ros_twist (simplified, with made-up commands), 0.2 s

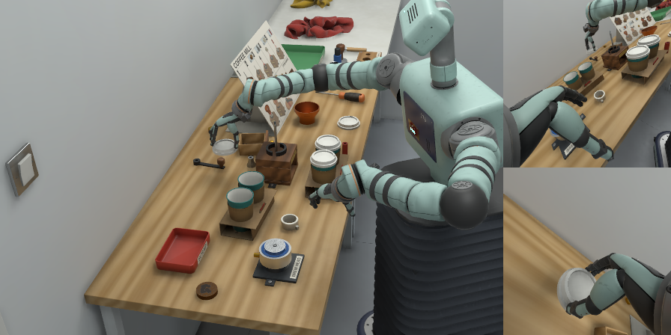R 583 -369 117, 7 10 -99, 84 -55 0, 65, tips 13 4 104, 18 82 106, 3 81 105. L 386 115 161, -24 -24 -94, -71 71 0, 81, tips 12 11 103, 18 -89 104, 3 -90 105. Base. Camera 826 1443 1182, -15 -83 -54, -97 21 -6

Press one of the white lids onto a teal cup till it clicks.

right_twist: {linear: {x: -0.039, y: 0.210, z: 0.057}, angular: {x: -0.03, y: -0.02, z: -0.06}}
right_gripper: {position: 0.050}
right_thumb: {thumb_x: 0.000, thumb_y: 0.000, thumb_z: 0.000}
right_index: {index_x: 0.000, index_y: 0.000, index_z: 0.000}
right_middle: {middle_x: 0.000, middle_y: 0.000, middle_z: 0.000}
left_twist: {linear: {x: 0.000, y: 0.002, z: -0.001}, angular: {x: 0.00, y: 0.00, z: 0.00}}
left_gripper: {position: 0.081}
left_thumb: {thumb_x: 0.000, thumb_y: 0.000, thumb_z: 0.000}
left_index: {index_x: 0.000, index_y: 0.000, index_z: 0.000}
left_middle: {middle_x: 0.000, middle_y: 0.000, middle_z: 0.000}
cmd_vel: {linear: {x: 0.000, y: 0.000}, angular: {z: 0.00}}
